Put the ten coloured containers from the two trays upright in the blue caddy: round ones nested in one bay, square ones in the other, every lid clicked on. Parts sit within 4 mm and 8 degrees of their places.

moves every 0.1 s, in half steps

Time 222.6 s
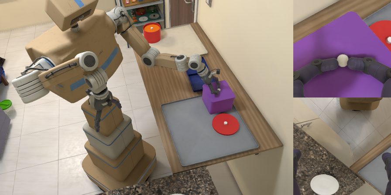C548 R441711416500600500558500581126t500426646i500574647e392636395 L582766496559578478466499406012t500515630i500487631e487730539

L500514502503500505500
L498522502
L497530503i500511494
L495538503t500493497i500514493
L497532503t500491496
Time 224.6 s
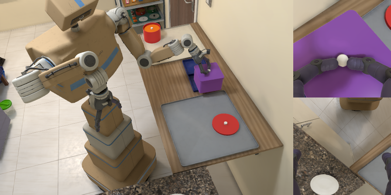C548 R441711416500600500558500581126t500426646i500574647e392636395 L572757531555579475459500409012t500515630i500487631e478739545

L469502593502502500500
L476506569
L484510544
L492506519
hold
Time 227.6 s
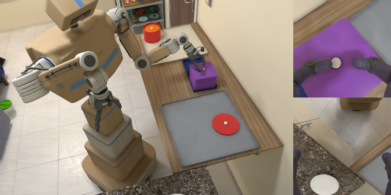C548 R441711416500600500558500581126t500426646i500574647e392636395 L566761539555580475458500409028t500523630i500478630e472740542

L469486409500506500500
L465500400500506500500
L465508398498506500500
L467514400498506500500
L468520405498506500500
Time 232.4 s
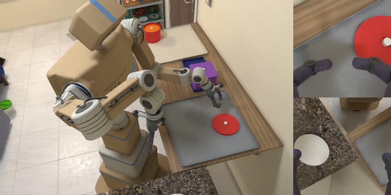C548 R493711387500600500539500592126t500426646i500574647e449636357 L584779483557580482470500405028t500523630i500478630e489744522

L505494431500504500500
L506506409500504500500
L507514405500504500500
L507516415
L502518435
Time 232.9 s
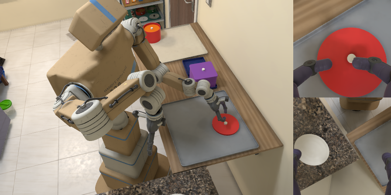C548 R493711387500600500539500592126t500426646i500574647e449636357 L587782461557580481467501406028t500523630i500478630e497738511

L500518463
L497510485
L498500500
hold
hold
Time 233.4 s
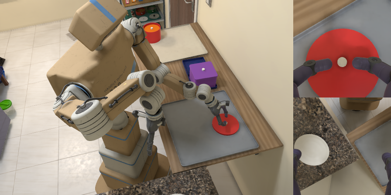C548 R493711387500600500539500592126t500426646i500574647e449636357 L587785456557580480467500406028t500523630i500478630e498736507

L500514502
L500530502t500497499i500504499
L499532504t500499500i500501500
L497528503t500498499i500504499
L498520502t500500501i500500501
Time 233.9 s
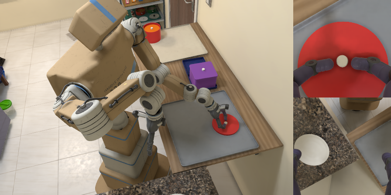C548 R493711387500600500539500592126t500426646i500574647e449636357 L587792456557580480467500406024t500521630i500481630e498735506

L498510502t500500501
Lt500500501
Lt500501500i500499500
Lt500496500i500505500
hold
hold
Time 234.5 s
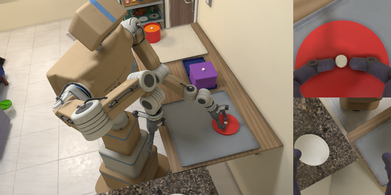C548 R493711387500600500539500592126t500426646i500574647e449636357 L587793456557580480467500406018t500518630i500483630e498735506

Lt500497500i500505500
hold
Lt500502500i500500501
Lt500498498i500506497
Lt500493496i500512493
Lt500489494i500516490
Lt500490495i500515491
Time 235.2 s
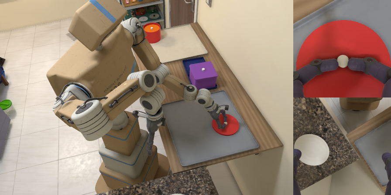C548 R493711387500600500539500592126t500426646i500574647e449636357 L587793456557580480467500406012t500516629i500487629e498735506

Lt500489495i500516491
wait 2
L497470505i500517490
L497440512e503506515
L496416526500498500500t500491495i500516491e505508526
L494404544500494500500t500490494i500517490
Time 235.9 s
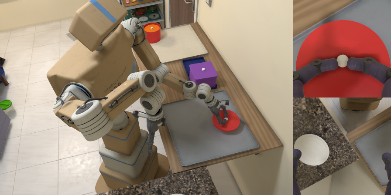C548 R493711387500600500539500592126t500426646i500574647e449636357 L587782459557580481467500406012t500515629i500487630e498737509

L490410563500490500500
L486422579500488500500
L484436591500484500500
L482452598500482500500
L481464604500482500500
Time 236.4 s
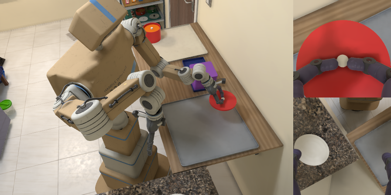C548 R493711387500600500539500592126t500426646i500574647e449636357 L583764480559579487479500402012t500515629i500487630e499740525

R498498502 L477470610502480500500
L476476609502478500500
L474482609500478502500
L474486609500476502500
L472490608502476500500
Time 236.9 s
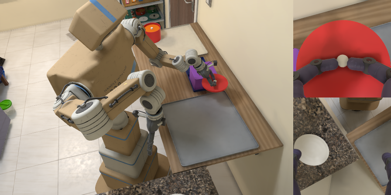C548 R493711387500600500539500592126t500426646i500574647e449636357 L577758509560580498498499400012t500515629i500487630e497740548

L469494610502474500500e472490572
L468496608502474500500e467490564
L466496607502472500500e467486564
L466498605500470500500e468482560
L464500607500470500500e465480558
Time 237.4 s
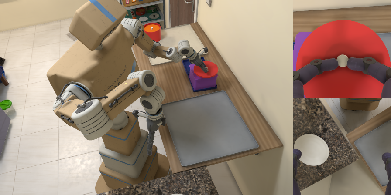C548 R493711387500600500539500592126t500426646i500574647e449636357 L568758538559580513522499402012t500515629i500487630e487737566

L462500606502470500500
L460498606502470500500
L460498604502468500500
L458500603502468500500
L456500603502468500500
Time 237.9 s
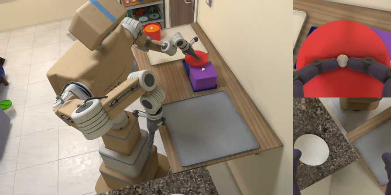C548 R493711388500600500539500592126t500426646i500574647e450636357 L559758564554580527545499411012t500515629i500487630e475733577

L455500601502468500500
L452500604502468500500
L450498604502468500500
L449500601502468500500
L447500599502468500500
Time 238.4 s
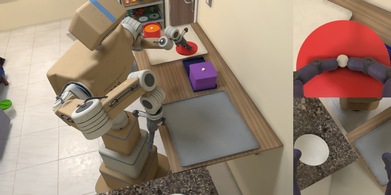C548 R493711388500600500539500592126t500426646i500574647e450636357 L545759594543580542570499429012t500515629i500487630e464733578

L447500599502470500500
L445500598502472500500
L443500600502470500500
L441500598502472500500e509518471
L439500597502474500500e522520468
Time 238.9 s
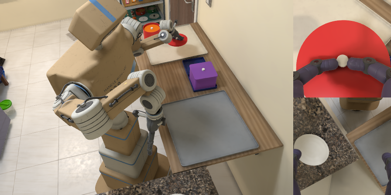C548 R493711388500600500539500592126t500426646i500574647e450636357 L530759621531580551586499449012t500515629i500487630e463738570

L438500595502474500500e532514474
L436500594504474501500e541506482
L434502592502476500500e549502491
L432502591502478502500e553496500
L433502589502478502500e551486509
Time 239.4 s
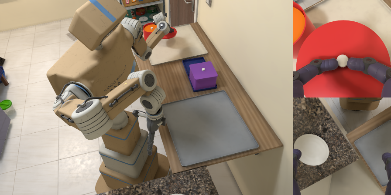C548 R493711388500600500539500592126t500426646i500574647e450637357 L514760646519580557595499469012t500515629i500487630e475740566

L430502591502478500500e549478517
L429504589502480500500
L427504586502482500500
L431502579502484500500
L436504574500484500500
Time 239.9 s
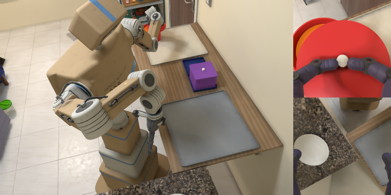C548 R493711388500600500539500592126t500426646i500574647e450636356 L495761670509580559599499486012t500515629i500487630e486732574

L453508555500488502500
L468510534502492502500
L482506515
Lt500491496i500515491
Lt500495497i500510494
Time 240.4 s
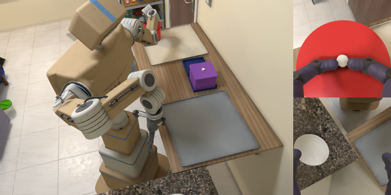C548 R493711388500600500539500592126t500426646i500574647e450637356 L488763679505580560600500492012t500515629i500487630e486727580

L498498498t500496498i500508496
hold
hold
L497498497
L495498497
hold
